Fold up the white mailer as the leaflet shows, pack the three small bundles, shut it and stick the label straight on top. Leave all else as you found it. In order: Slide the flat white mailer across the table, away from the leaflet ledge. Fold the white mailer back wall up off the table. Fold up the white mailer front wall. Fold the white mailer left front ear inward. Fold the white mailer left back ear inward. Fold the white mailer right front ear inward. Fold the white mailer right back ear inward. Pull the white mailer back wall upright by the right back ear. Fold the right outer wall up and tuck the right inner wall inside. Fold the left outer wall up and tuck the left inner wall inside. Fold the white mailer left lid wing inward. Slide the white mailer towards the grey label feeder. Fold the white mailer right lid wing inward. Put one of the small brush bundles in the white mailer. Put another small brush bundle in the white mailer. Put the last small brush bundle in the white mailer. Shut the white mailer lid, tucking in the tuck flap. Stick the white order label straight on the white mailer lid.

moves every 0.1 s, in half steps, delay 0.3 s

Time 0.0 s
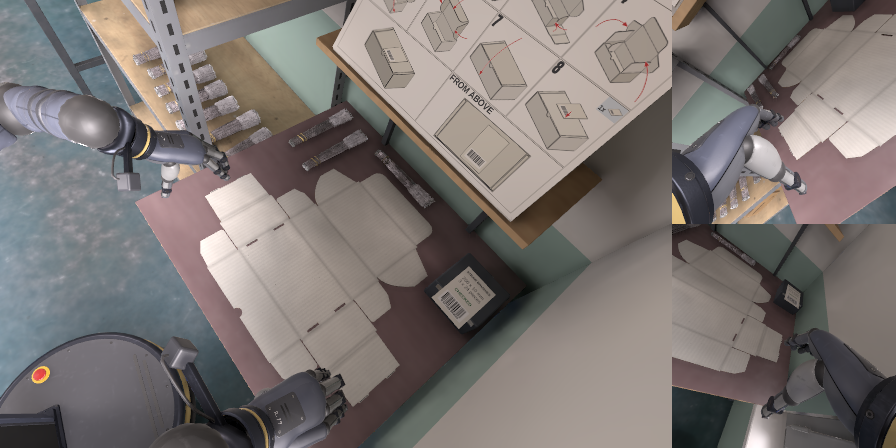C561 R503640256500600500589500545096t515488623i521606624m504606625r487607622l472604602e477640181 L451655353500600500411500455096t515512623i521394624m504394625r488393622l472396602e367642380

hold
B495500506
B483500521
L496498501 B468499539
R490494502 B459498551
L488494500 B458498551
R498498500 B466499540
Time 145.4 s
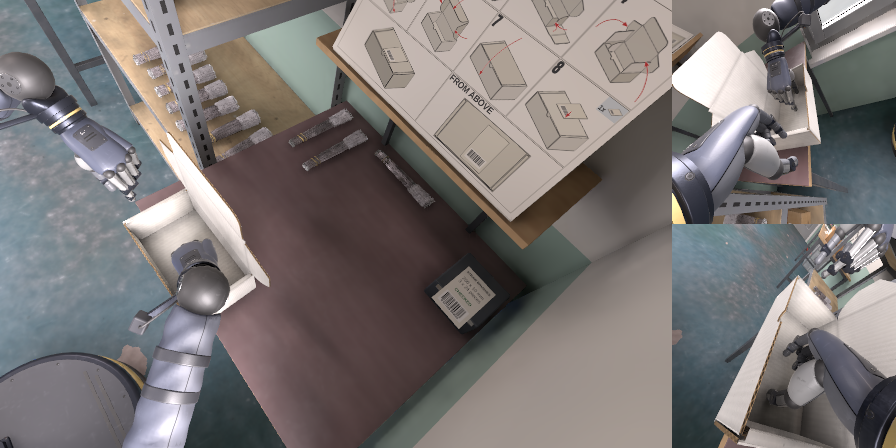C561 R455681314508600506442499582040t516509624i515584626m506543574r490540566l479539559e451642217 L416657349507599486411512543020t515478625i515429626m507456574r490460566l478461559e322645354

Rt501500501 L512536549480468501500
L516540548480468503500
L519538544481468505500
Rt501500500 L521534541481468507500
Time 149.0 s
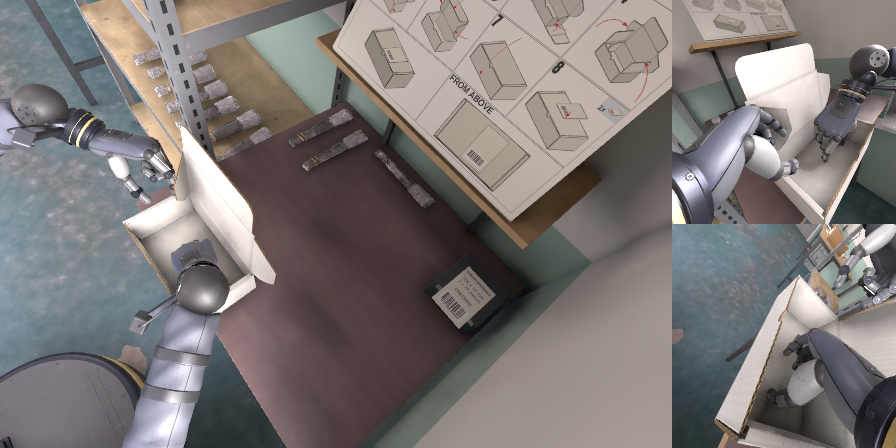C561 R455681314508600506442500582040t516509624i515585625m506543574r490540566l479539559e451642218 L435651345537581454407531479026t515482625i516425626m506456574r490459567l478461560e327654347

L475502482
L496504485
hold
hold
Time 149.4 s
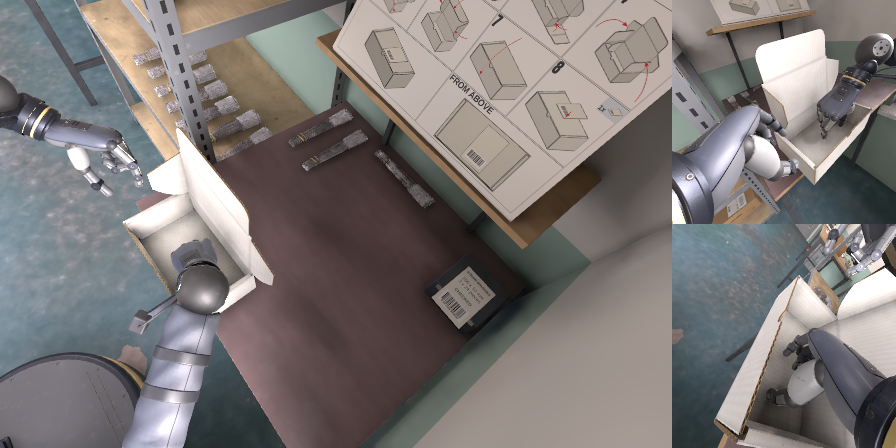C561 R455681314508600506442500582040t516509624i515585625m506543574r490540566l479539559e451642218 L419650345531585458406520471026t515482625i516425626m506456574r490459566l478461560e311651350

Rt502502500
hold
hold
L503504504
Ri502497500
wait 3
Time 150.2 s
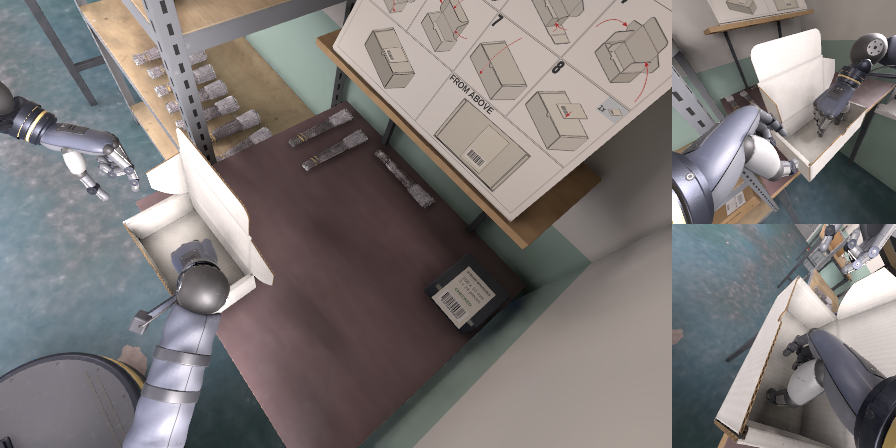C561 R455681314508600506442500582040t516509624i515585625m506543574r490540566l479539559e451642218 L419650344531585458406520471026t515482625i516425626m506456574r490459566l478461560e311651350

R501494492t500507500i501492500 L495504495
R502458489494504501500t500523498i502477498m500500497r500500498l500500498 L488504486
R502426488497516507500t501536492i503464492r500500497 L490504475506506501500
R499418478498528512500t499495500i499506500m500500501r499500500l500500501 L494502464512510502500
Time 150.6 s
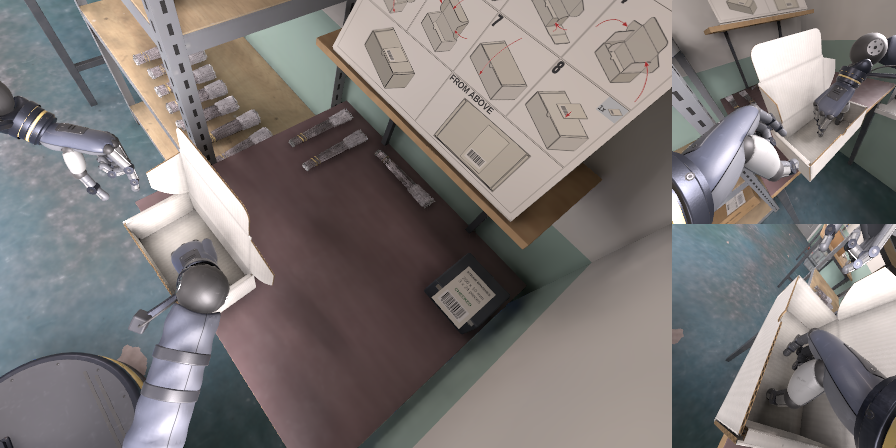C561 R454681314508600505442501582039t517510624i515585625m506543574r490540566l479539559e451642218 L419651344531585458406520471026t515482625i516425626m506456574r490459566l478461560e311651350

R501438478500528512500i498519503m500500502r500500502 L501502469512510502500
R502472489t498478503m500500502r500500502
L502504498
hold
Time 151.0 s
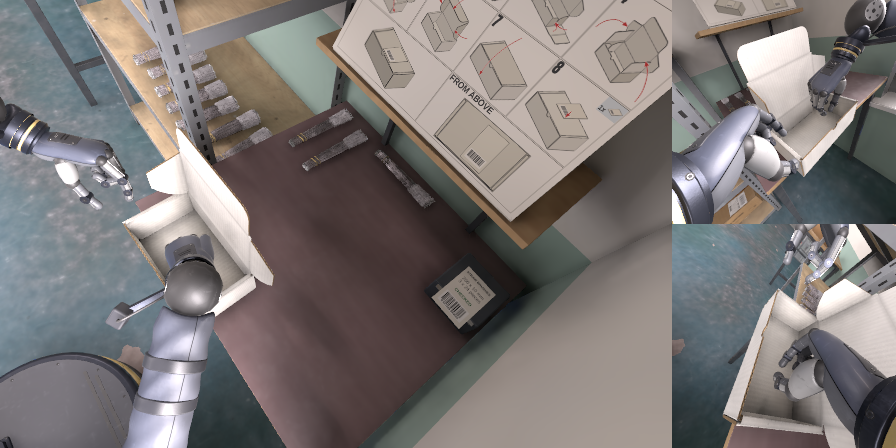C561 R454667310502600502454499589012t516528623i516567624m506543573r490540565l479539559e454639215 L417651339528588462405520477026t515482625i516425626m506456574r490459566l478461560e309651350

hold
hold
R501480492501510506500t500501501i500499500 L502498488504504501500
R503460483502522510500 L504500477509508503500
